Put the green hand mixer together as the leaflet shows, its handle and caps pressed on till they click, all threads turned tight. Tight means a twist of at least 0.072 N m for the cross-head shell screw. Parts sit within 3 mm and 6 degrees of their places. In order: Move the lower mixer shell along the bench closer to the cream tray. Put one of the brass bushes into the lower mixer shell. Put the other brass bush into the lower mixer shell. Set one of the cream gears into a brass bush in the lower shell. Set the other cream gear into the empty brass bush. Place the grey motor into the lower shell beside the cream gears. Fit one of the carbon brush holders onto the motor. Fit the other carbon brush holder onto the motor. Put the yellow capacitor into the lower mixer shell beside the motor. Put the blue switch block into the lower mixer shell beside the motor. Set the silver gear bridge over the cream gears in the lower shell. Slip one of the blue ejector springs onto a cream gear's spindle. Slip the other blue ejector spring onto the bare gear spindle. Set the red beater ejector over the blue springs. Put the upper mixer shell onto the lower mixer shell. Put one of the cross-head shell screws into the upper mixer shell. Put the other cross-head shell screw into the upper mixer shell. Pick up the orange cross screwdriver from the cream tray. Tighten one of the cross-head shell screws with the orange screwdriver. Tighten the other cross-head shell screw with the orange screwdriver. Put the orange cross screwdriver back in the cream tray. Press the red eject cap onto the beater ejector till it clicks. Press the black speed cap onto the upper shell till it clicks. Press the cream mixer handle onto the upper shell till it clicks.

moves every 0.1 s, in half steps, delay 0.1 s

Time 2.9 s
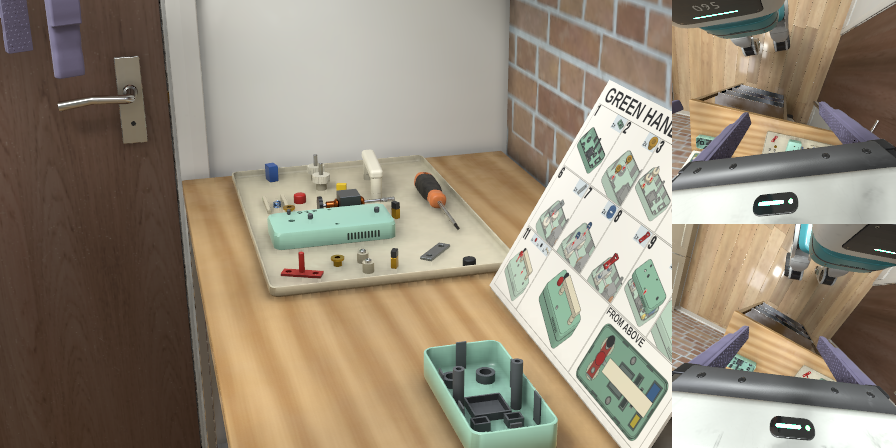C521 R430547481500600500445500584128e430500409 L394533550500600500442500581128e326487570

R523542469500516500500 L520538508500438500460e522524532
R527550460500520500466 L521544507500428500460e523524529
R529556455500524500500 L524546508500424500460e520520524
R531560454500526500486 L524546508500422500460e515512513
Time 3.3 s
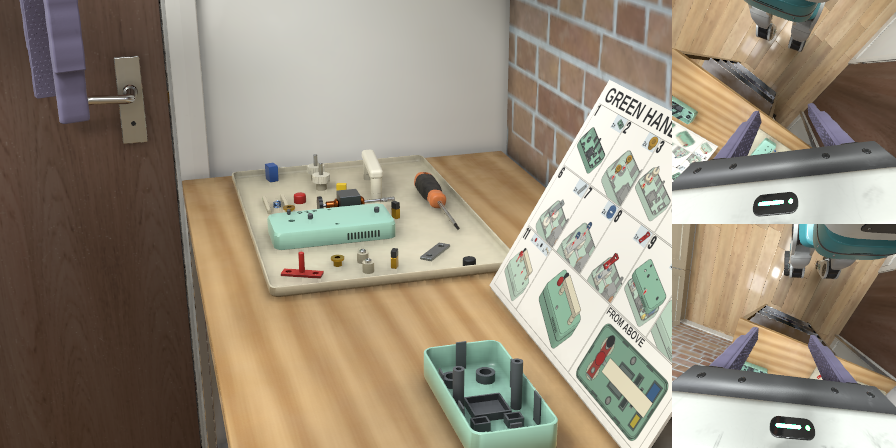C521 R436557474500600500457500590094e432506402 L399542552500600500411500545088e330492576

R533564453500526500500 L524546508499422498460e514512511
R532564451500524500486e516566455 L524548508500420500460e514510506
R530562452499524498500 L525550510500418500478e518512509
R531562454499526498489 L526550507500418500500e519510506
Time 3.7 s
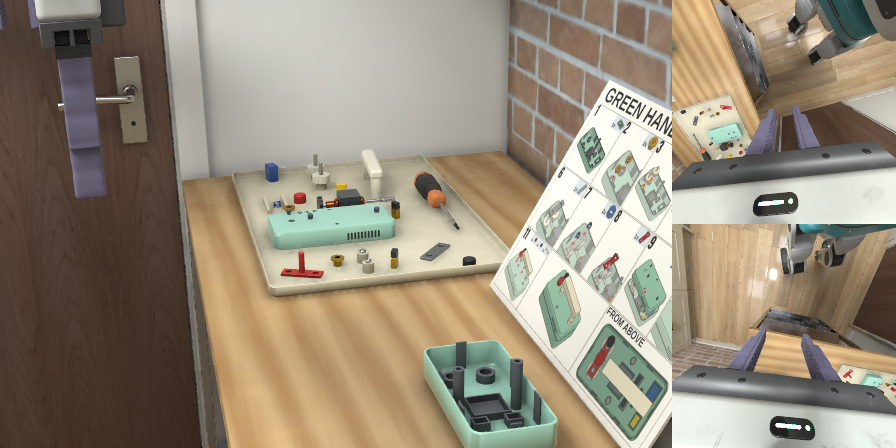C521 R442571463500600500476500597066e435518391 L404552554500600500401500486028e333494578

R529556459500524500500e503560465 L524548508499418498500e514502497
R525548464500520500494 L522546509500422500500e512496488
R520538468499514498500 L520538508500434500500
R515526477497510499500 L516528506502450499500
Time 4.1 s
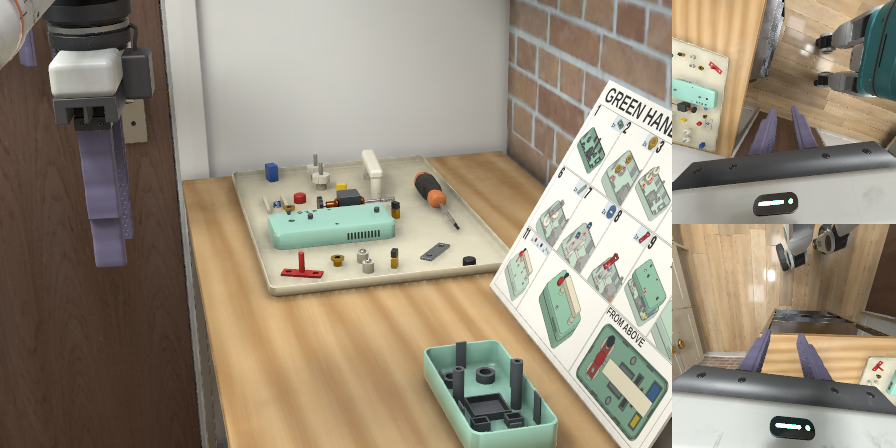C521 R448583454500600501492499600049e435531383 L409563556499600500426499433028e337495578

R507514488498506501500 L508514503501472497500
hold
L500500500
hold
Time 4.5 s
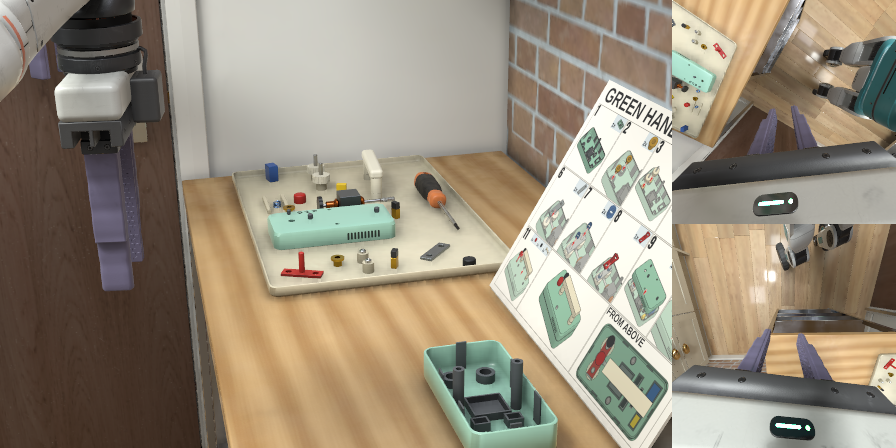C521 R450585452500600500496500600049e434535380 L411565556500600500439500420028e338495577

R501500502
hold
R500500500 L498500501
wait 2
B507500504
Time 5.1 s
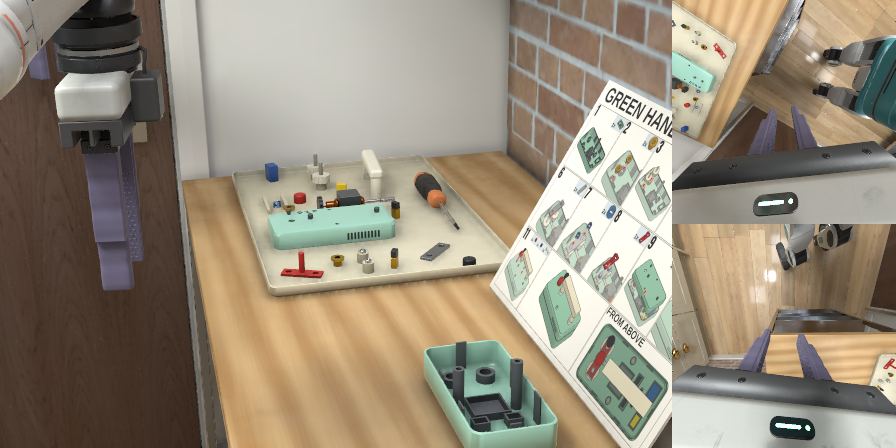C521 R450585452500600500496500600049e435535381 L411566556500600500439500421028e338495577

B519500512
B533501521
B545501528
R503502505 B554501533
